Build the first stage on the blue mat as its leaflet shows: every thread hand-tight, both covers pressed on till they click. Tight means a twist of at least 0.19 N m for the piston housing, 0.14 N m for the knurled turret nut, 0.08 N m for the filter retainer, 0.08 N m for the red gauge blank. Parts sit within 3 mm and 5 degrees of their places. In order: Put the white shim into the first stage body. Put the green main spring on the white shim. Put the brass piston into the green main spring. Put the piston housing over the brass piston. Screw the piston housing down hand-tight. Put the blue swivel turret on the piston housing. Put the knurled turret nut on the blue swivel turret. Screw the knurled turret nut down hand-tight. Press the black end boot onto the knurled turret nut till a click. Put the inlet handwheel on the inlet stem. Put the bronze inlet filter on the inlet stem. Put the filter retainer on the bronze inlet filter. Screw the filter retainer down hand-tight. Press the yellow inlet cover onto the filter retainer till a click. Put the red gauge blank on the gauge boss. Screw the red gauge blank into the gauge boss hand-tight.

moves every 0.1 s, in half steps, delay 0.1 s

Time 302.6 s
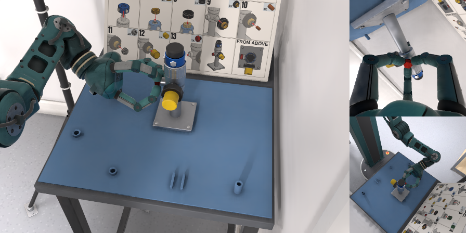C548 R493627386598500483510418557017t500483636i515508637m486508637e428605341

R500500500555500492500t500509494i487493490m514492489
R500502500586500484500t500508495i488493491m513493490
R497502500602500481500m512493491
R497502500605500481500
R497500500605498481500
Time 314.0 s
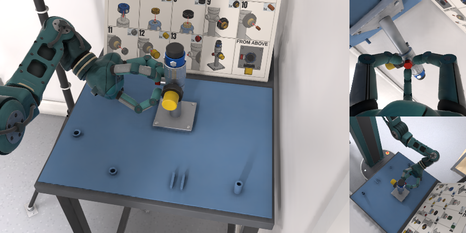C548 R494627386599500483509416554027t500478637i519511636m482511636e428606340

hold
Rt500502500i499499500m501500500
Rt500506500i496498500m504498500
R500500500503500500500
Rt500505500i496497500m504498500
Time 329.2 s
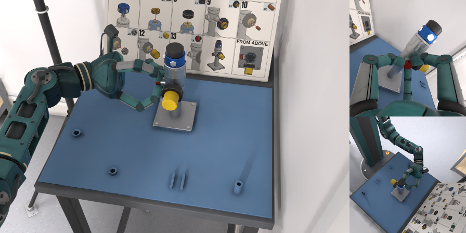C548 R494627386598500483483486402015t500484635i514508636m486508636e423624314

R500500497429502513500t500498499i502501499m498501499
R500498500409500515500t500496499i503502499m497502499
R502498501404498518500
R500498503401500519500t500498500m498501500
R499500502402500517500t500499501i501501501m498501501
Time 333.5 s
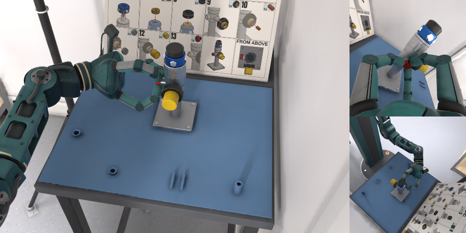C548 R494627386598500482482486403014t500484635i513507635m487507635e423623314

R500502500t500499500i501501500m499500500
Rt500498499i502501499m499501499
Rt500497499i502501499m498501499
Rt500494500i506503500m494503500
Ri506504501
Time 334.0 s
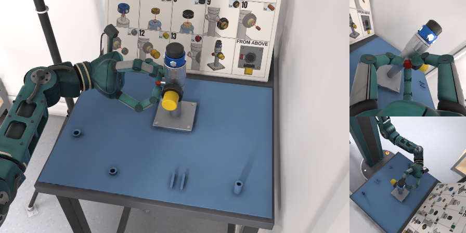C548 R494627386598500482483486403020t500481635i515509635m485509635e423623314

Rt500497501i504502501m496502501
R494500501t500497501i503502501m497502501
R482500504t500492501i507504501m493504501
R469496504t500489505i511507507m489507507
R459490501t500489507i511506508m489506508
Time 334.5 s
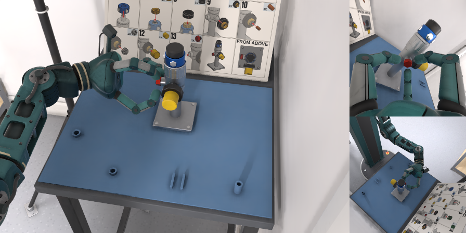C548 R492627386598500482483486403040t500471637i524514637m476514637e422624314

R451480497
R447466489
R447456483t500498502
R449456480t500500501
R460464483
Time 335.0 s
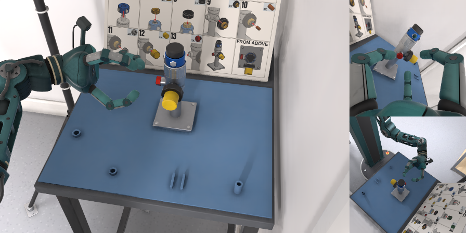C548 R480620385598500483483486403059t500462644i533519644m467519644e418625312

R475476490t500501499
R487486497t500499500
R496494499
hold
R500500500
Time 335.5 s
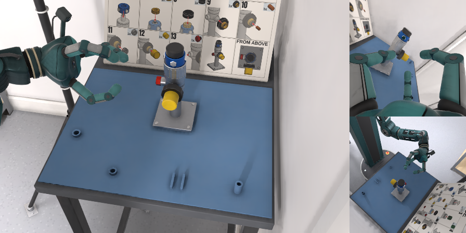C548 R473615382598500482483486403059t500462644i533519644m467519644e416625310

hold
hold
hold
hold
hold
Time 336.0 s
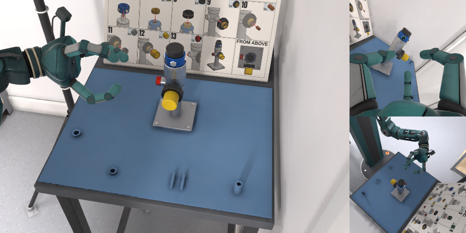C548 R473615382598500482482486403060t500462644i533519644m467519644e416625310

hold
hold
hold
hold
hold
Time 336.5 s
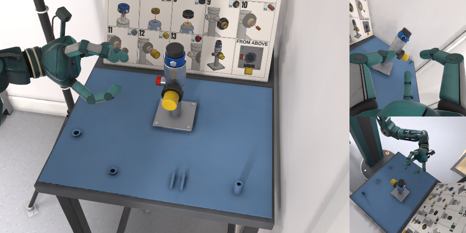C548 R473615382598500482482486403060t500462644i533519644m467519644e416625310

done
